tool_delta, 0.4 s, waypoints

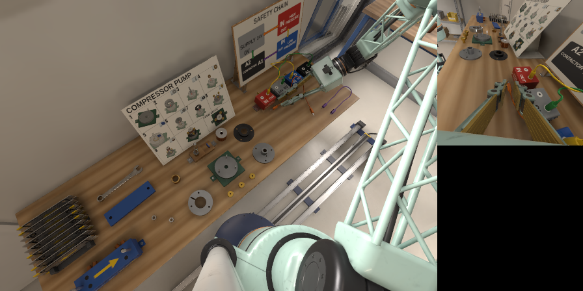R 319 784 585, -77 59 -23, -34 -7 94, 21. Base. Camera 840, 0 92 40, 100 0 0

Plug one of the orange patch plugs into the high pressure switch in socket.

R495501504499503503495 B500500500
